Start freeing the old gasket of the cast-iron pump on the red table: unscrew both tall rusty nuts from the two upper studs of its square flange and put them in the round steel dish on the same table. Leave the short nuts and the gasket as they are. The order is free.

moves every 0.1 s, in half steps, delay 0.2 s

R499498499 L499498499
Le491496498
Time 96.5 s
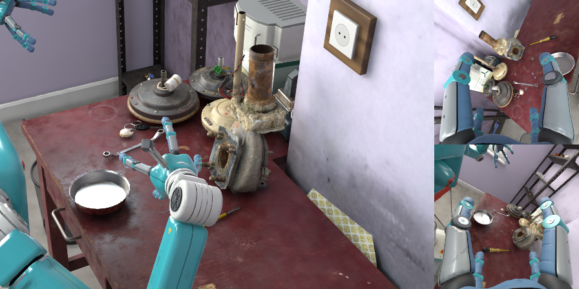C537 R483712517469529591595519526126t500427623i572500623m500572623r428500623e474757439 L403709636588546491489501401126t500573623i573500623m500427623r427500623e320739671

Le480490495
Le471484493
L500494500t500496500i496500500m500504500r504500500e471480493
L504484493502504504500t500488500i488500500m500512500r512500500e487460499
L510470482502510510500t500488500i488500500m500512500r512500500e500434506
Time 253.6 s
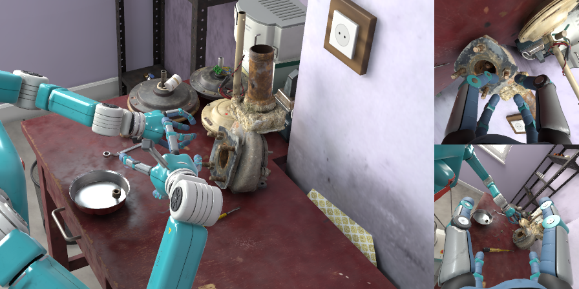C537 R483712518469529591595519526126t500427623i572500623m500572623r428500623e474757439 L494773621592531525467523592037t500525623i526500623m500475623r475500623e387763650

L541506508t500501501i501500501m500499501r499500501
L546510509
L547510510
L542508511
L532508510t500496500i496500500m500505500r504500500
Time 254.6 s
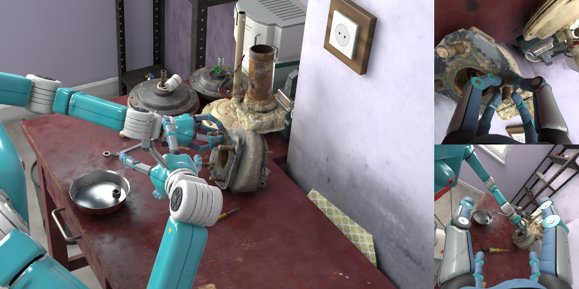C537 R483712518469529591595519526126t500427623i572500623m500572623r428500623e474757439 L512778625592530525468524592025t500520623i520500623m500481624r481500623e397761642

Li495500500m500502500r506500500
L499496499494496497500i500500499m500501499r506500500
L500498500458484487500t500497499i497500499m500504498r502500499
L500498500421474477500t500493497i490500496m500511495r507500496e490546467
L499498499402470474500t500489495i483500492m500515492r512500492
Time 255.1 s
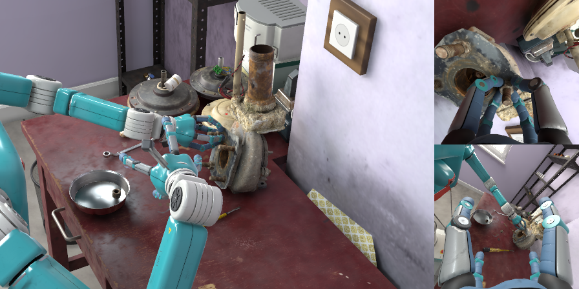C537 R483712518469529591595519526126t500427623i572500623m500572623r428500623e474757439 L512777625592530526464537586021t500519624i518500624m500485624r486500624e397764640

L497498500399468471500m500513494r514500492
L496502502401466473500i486500493m500509495
L494502500399466471500t500488494i485500492m500510495r515500492
L496504499399468471500t500487494i484501491m500512494r517501491
L496504496398468473500i483501491r517501490e496532427
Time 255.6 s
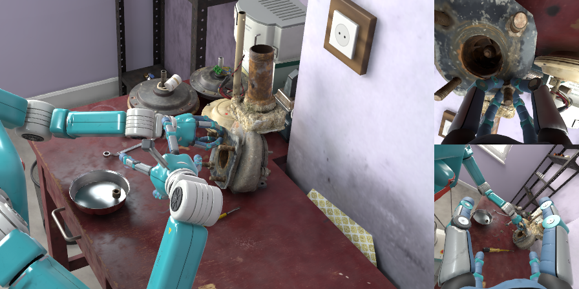C537 R483712518469529591595519526126t500427623i572500623m500572623r428500623e474757439 L512777625592530525468594506016t500518623i515500623m500489622r486500623e394778625

L496504496398468473500i483501491r517501490
L497506494398468473500i483501491r517501490
L497506492400468474500i483501491r517501491e501510439
L497504492400466474500i483501491r517501491e500504473
L498504490401468473500i483502491r517502491e499504483
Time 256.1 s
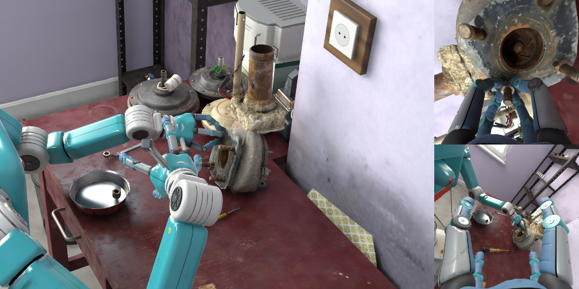C537 R483712518469529591595519526126t500427623i572500623m500572623r428500623e474757439 L512777626592530525499566425016t500518623i515500623m500489622r486500623e395783606

L498502490408470474500i483502491r517502491e498504487
L498502490441482485500i483502491r517502490e498502493
L500500492478494494500i483502491r517502490e500500497
Li482502490r517502490
Li482503490r517502490
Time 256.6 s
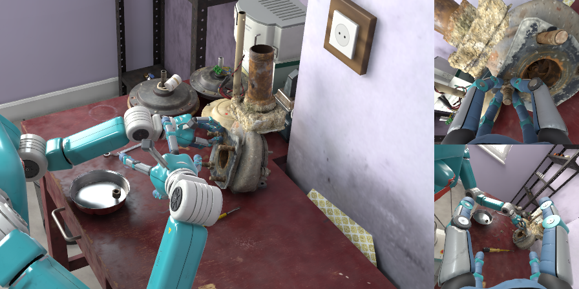C537 R483712518469529591595519526126t500427623i572500623m500572623r428500623e474757439 L512778626592530526528497404016t500518623i516500623m500489622r487500623e395783604

Lt500490495i487502493m500509496r513502493
L502498491504504501500t500497499i495501498m500503499r504501498
L502496491514506505500t500501500i501500500m500499500r499500500
L504494493546516515500t500502500i502500500m500498500r498500500
L504494493579526523500t500503500i503500500m500497500r497500500
L501496496596532528500t500505500i503500499m500497499r496500499
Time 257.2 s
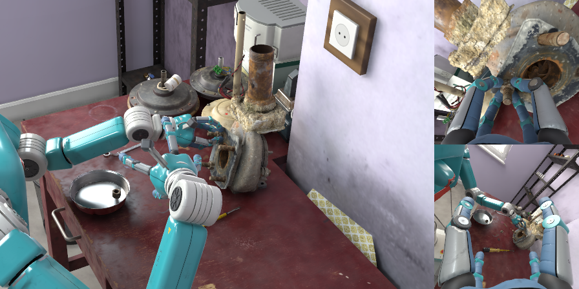C537 R483712518469529591595519526126t500427623i572500623m500572623r428500623e474757439 L512777626592530526526505403019t500519624i518500624m500487623r485500623e395783607

L500494497601534529500t500509500i509500500m500488499r489500500e497476584
L499496499601534529500t500509500i508500500m500487499
L499496501601534529500t500503499
L500496500601534529500i502500500m500496501r497500500e507452570
L500494500602532527500t500498500m500500501
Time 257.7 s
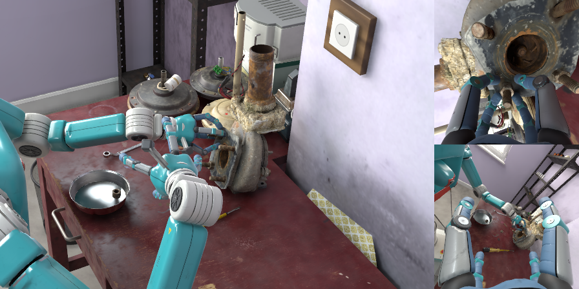C537 R483712518469529591595519526126t500427623i572500623m500572623r428500623e474757439 L512778625592530525484587453043t500529623i526500623m500473623r474500623e394776628

L497496500599532527500
L499496499598532529500e513438552
L500494500599532527500m500501500
L499496499601532529500
L499496499601532529500
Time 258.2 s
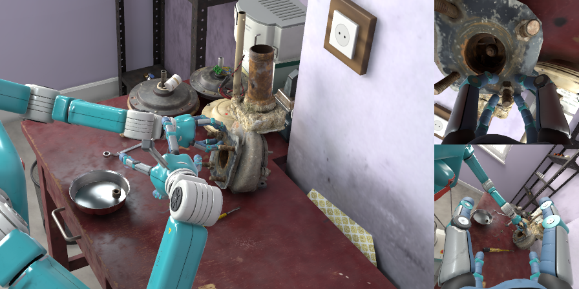C537 R483712518469529591595519526126t500427623i572500623m500572623r428500623e474757439 L512777625592530526462583541041t500527623i527500623m500473623r474500623e398760643

L499494499599532530500e522428523
L499496499601532529500
L500496497599532527500
L500496497601532529500e524428500
L499496499601532529500
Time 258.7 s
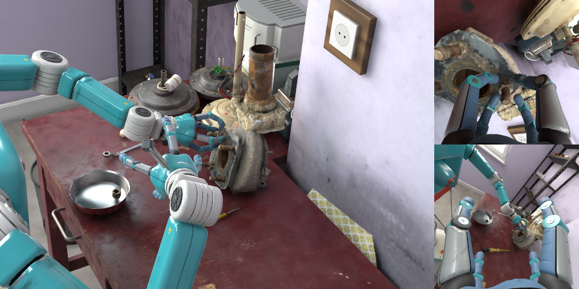C537 R483712518469529591595519526126t500427623i572500623m500572623r428500623e474757439 L512778625592530525476491597041t500527623i527500623m500473623r474500623e403742648

L499496499599532530500
L498498496599532530500t500495500i495500500m500505500r504500500e525432482
L498496496599532527500m500506500r505500500
L500496497602532527500t500494500i494500500m500506500r505500500
L500498497601530529500t500495500i494500500m500506500r505500500e529442459
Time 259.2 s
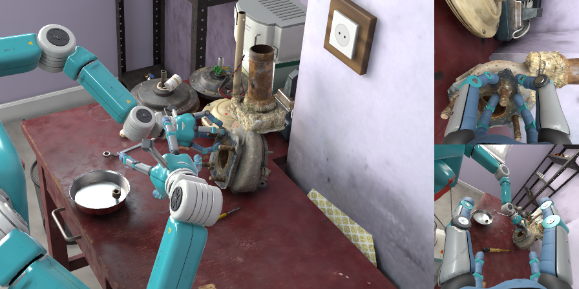C537 R483712518469529591595519526126t500427623i572500623m500572623r428500623e474757439 L512778625592530525516413547034t500523623i524500623m500476624r476500623e410723644

L500496497592528526500t500495500i494500500m500506500r505500500
L499496499558518517500t500495500i494500500m500504500r505500500
L497494500520506505500t500495500i499500499m500501499r505500500
Lt500495500i500500499r506500500
Lt500495500r506500500
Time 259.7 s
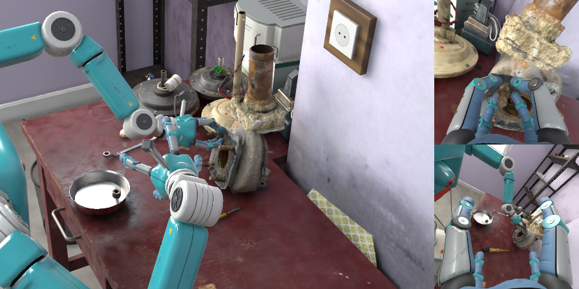C537 R483712518469529591595519526126t500427623i572500623m500572623r428500623e475757439 L512778625592530525535408481023t500516623i518500624m500479625r483500623e414713637

Lt500495500r506500500
Lt500498499i498500499m500504498r503500498
Lt500495497i492500497m500511496r509500495
L497498500t500491494i486500493m500517492r514500491
Lt500489493i483500492m500519491r517500490
Lt500490494i486500493m500516492r514500492
Li484500492m500518491r515500491
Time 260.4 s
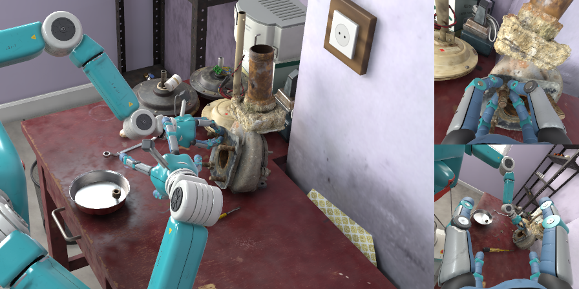C537 R483712518469529591595519526126t500427623i572500623m500572623r428500623e474757439 L512778625592530525535408482017t500511623i517500623m500481623r488500623e414713637

hold
L496496502477494496500m500517492
L494494503437480483500r515500492
L494496503408470474500e475548540
L496496504397468471500
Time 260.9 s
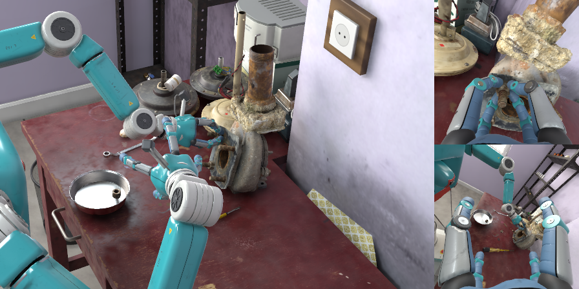C537 R483712518469529591595519526126t500427623i572500623m500572623r428500623e474757439 L512778625592531525528405514017t500511622i517500623m500481623r488500622e413716640

L493496505397468471500
L494498503399468471500
L494500503399468471500e474564520
L494500503397466471500
L496500502397468471500
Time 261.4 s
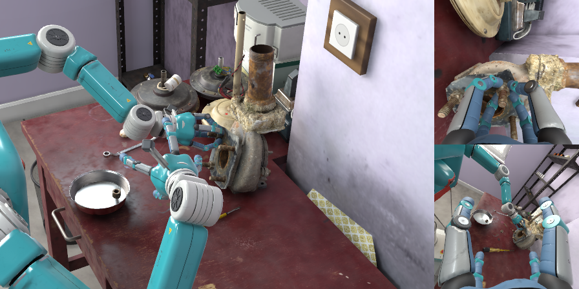C537 R483712518469529591595519526126t500427623i572500623m500572623r428500623e474757439 L512777626592531525489458590017t500511622i517500623m500481623r488500623e406733648

L494500500399468471500
L496500499399468471500e477570493
L496500499399468471500
L497500497399468471500
L498500496402468471500t500491495i485500493m500515493r513499493
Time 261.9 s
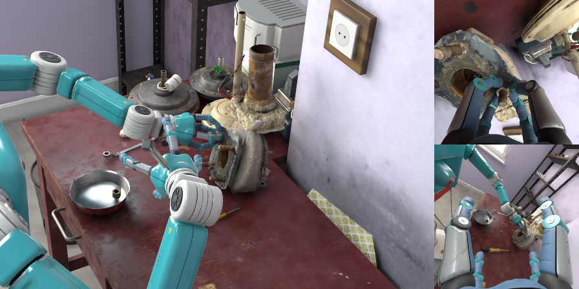C537 R483712518469529591595519526126t500427623i572500623m500572623r428500623e474757439 L511778627592531525463545581016t500511622i517500623m500481623r489500623e399752647

L497500494401466470500t500492496i486500494m501513494r511499494e484566464
L497498494399466471500t500491495i485500493m501515493r512499493
L500496494401468473500t500492496i486500493m501514494r511499494
L500496494401468470500t500493496i488500494m501512495r509499495
L500496494401468470500t500492496i486500493m501513494r511499494
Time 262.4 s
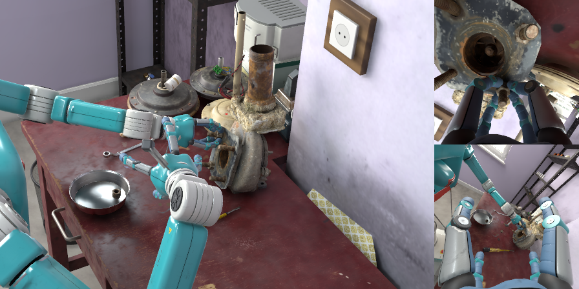C537 R483712518469529591595519526126t500427623i572500623m500572623r428500623e474757439 L511779626592531525472595485017t500511623i518500623m500481623r488500623e395770636

L500494494402468471500t500491495i484500493m501515493r513500493e495542431
L500494494401466473500t500490494i483500492m501516492r514500492
L501492496401466473500m501516492
L501492496401466470500m501516492e504522420
L500492497401466470500m501516492e506514422
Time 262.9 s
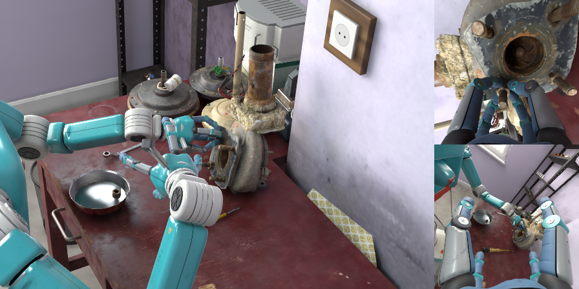C537 R483712518469529591595519526126t500427623i572500623m500572623r428500623e474757439 L512778625592531525510542410017t500511622i517500622m500481623r488500623e394782616

L500492497424474477500
L500494500464488489500
hold
hold
hold
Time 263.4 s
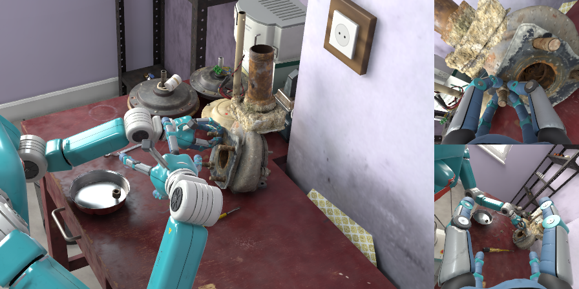C537 R483712517469529591595519526126t500427623i572500623m500572623r428500623e474757439 L512778624592530525527496404016t500511622i517500623m500481623r488500623e395783603

L497494503504500501500t500495497i491500496m501508496r507500496
L496492507514504505500t500501500i499500500m500501500r501500500
L496492507547516513500t500501500i501500500m500499500r499500500
L497492506579526520500t500502500i503500500m500497500r498500500
L499494504596532525500t500502499i504500500m500496500r498500499e496484582
L499496504602532530500t500508499i509500500m500492500r492500499
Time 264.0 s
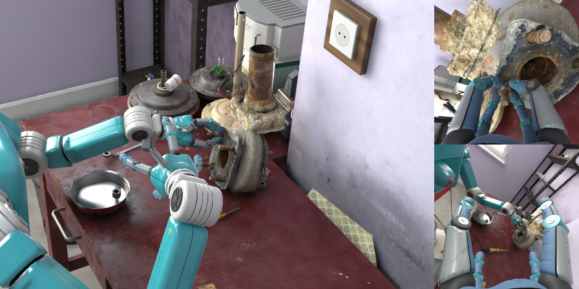C537 R483712518469529591595519526126t500427623i572500623m500572623r428500623e474757439 L512777625592530525513537408023t500515623i519500623m500480623r483500624e394783611

L497498503605532530500t500510499i506500500m500495500r491500498
L497500500603534529500t500509500i503500500m500499500r491500499e503460581
L497500500601534529500t500503500m500501500r496500500
L499498501601534529500r499500501
L500498500599532530500r501500501
